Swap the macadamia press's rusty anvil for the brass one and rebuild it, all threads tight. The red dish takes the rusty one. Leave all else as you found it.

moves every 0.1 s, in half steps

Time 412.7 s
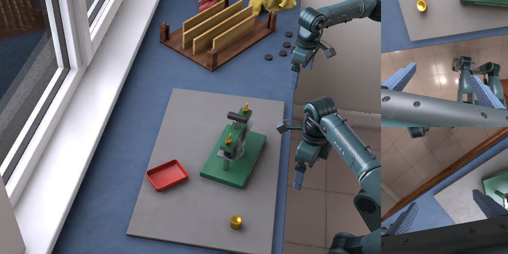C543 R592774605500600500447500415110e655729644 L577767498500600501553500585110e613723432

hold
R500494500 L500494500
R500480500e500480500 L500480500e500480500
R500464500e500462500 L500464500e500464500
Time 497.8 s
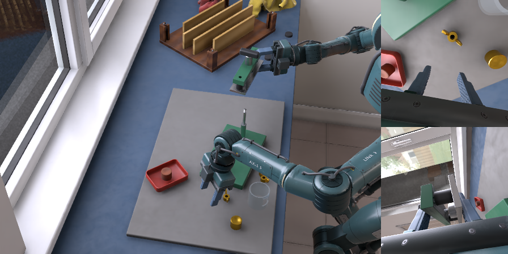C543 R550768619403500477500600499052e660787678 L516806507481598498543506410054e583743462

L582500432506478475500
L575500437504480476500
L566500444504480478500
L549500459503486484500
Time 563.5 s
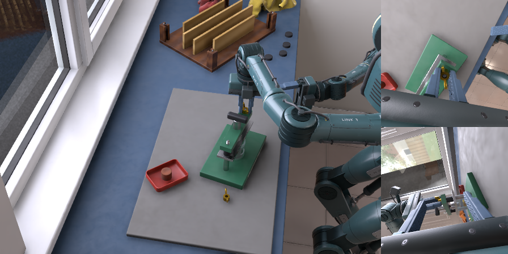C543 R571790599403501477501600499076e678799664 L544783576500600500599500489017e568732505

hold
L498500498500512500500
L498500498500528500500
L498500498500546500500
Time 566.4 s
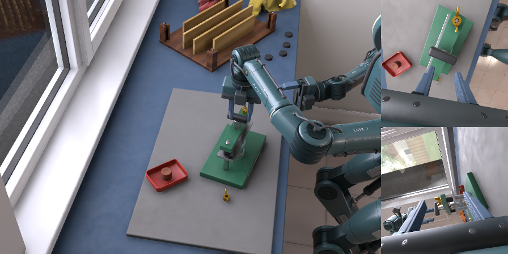C543 R571790599403501477501600499076e678799664 L536767549500600500598500480040e572726484

L472502398500462500500e528502432
L473502396500462500500e529498438
L474504400500462500500
L478520415500468500500
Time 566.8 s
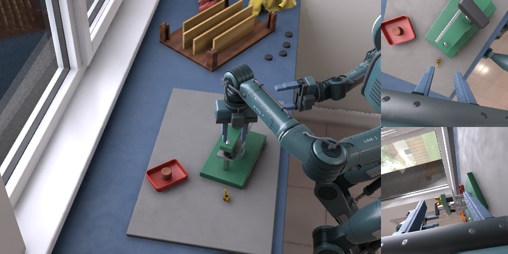C543 R571790599403501477501600499076e678799664 L531768527500600500600500508040e579727470

L481542432498474500500
L487568457498484500500
L493590479500492500500
L499600494
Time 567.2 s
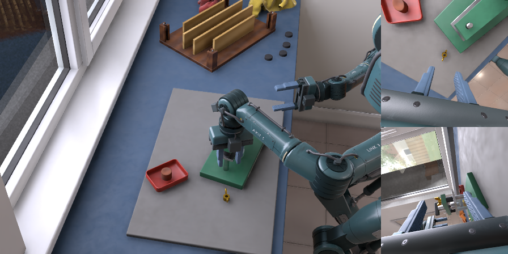C543 R571790599403501477501600499076e678799664 L528781517500600500598500521040e582733464

L502602498e500532498
L502598500
L500588502
L500568502
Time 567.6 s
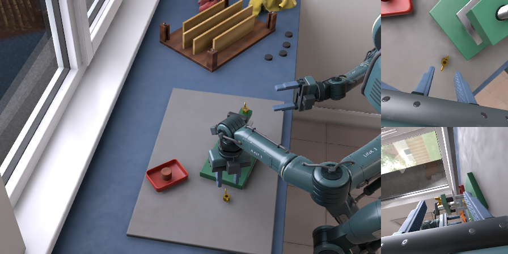C543 R571790599403501477501600499076e678799664 L528802516500600500598500521040e582740464

L500542500
L500520500
hold
L500500500
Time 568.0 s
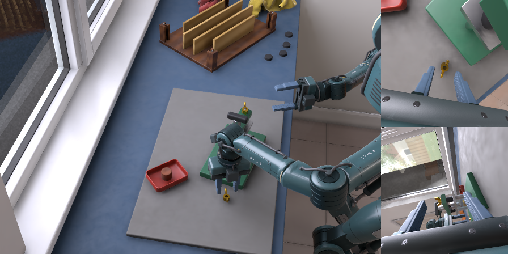C543 R571790599403501477501600499076e678799664 L528808517500600500598500521040e582743464

hold
hold
hold
L500506500500512500500
L500516500500522500500
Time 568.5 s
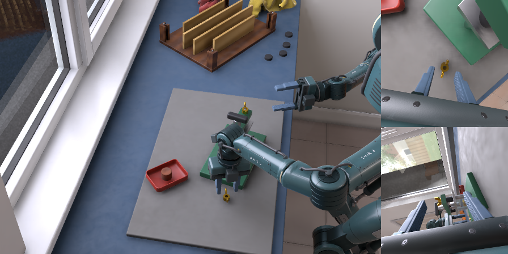C543 R571790599403501477501600499076e678799664 L528809517500600500599500516040e582743464

L500528500500520500500
L500536500500514500500
L502534500500508500500
L502528500
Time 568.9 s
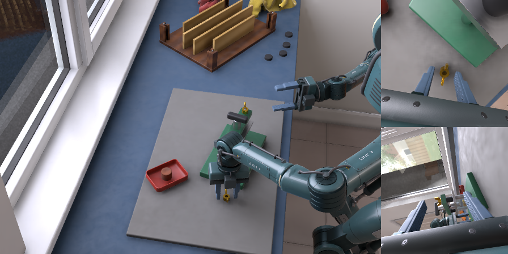C543 R571790599403501477501600499076e678799664 L528815516500600500600500506040e582746465

L500516500
hold
hold
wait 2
L500500500500500500460
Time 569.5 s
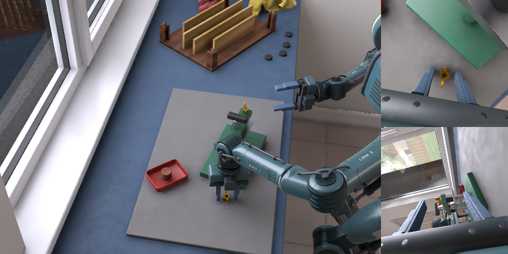C543 R571790599403501477501600499076e678799664 L528817516500600500600500507040e582746465

hold
hold
hold
hold
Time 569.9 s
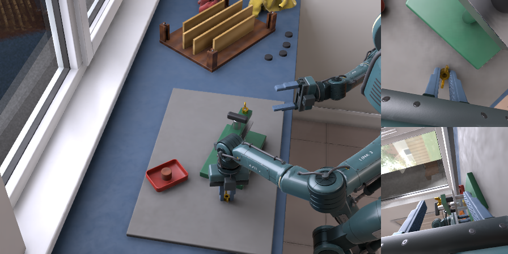C543 R571790599403501477501600499076e678799664 L528817516500600500600500507018e582746465

hold
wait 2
L500484500
L500464500
L498436500e501466492
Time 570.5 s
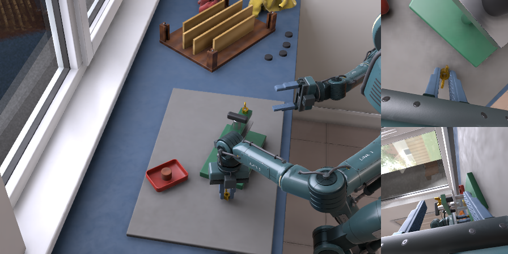C543 R571790599403501477501600499076e678799664 L528813516500600500600500507018e582745465

L500416500
L500400500
L500396500
L500402500500498500500
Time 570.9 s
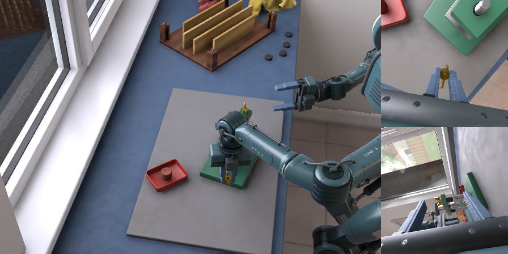C543 R571790599403501477501600499076e678799664 L528794516500600500600500507018e582737463

L499412504500490500500
L500430512500464498500
L498444522498434498500e491472517
L499462528498412500500e489476520
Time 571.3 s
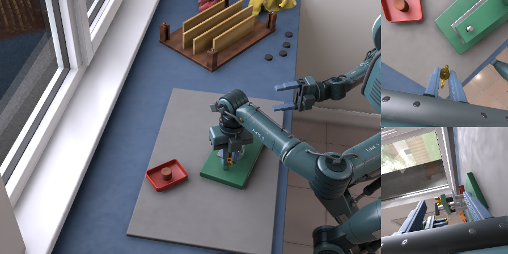C543 R571790599403501477501600499076e678799664 L528778519500600500595500532018e581731465

L501476533500402500500e489484520
L503488533500398500500
L501494533500396498500
L500496535500394500500
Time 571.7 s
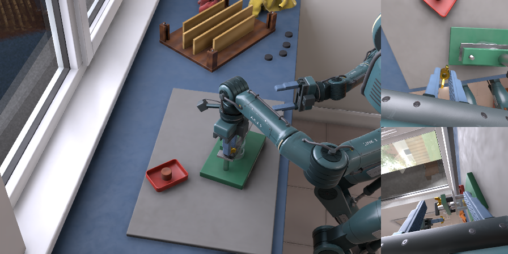C543 R571790599403501477501600499076e678799664 L528774526500600500549500587018e578729470

L500498535500396500500e488496522
L501500533500396500500e490490521
L501500533500396500500
L503500533500394500500
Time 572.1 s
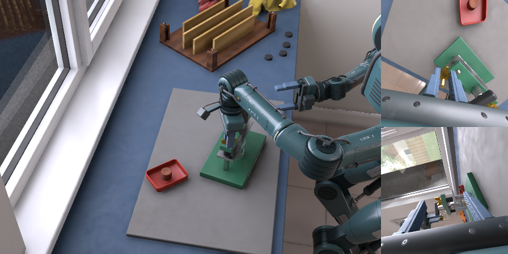C543 R571790599403501477501600499076e678799664 L528774533500600500475500597018e576728475

L502500535502396500500
L501500533502402500500e490492523
L499500528500410500500
L501500520500432500500
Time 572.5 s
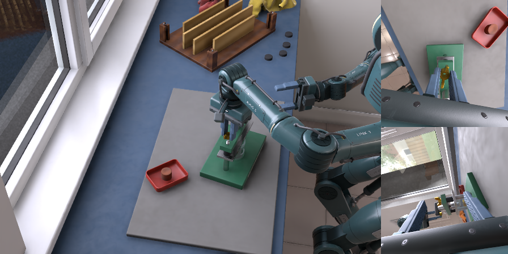C543 R571790599403501477501600499076e678799664 L529774540500600500418500557018e574726480

L502500512500456500500
L501500506500478500500
hold
hold
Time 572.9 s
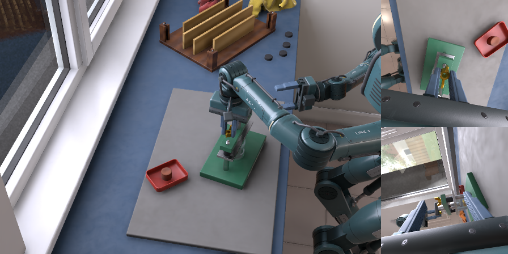C543 R571790599403501477501600499076e678799664 L529774542500600500408500539018e573727481

hold
L500510500
L500522500
L500526500
L500522500
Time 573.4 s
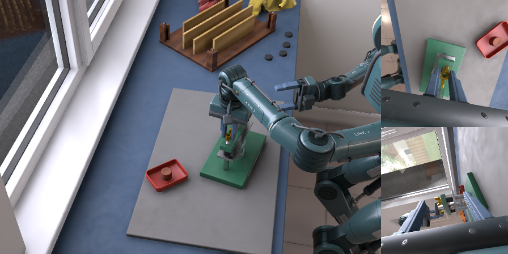C543 R571790599403501477501600499076e678799664 L529778541500600500408500539018e573728481

L500516500
L500514500
L500514500
L500512500
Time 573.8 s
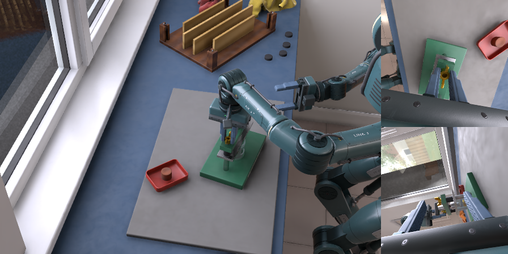C543 R571790599403501477501600499076e678799664 L529781541500600500408500539018e573730480

L500508500500508500500
L500506500500522500500
L500506500500546500500
L500506500500566500500e500500500
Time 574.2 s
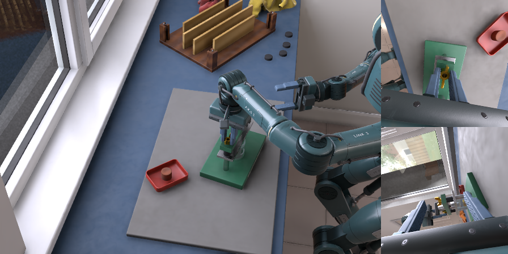C543 R571790599403501477501600499076e678799664 L529782542500600500415500553018e573731481

L500506500500578500500
L500506500500580500500
L500506500500564500500
L498506500500542500500
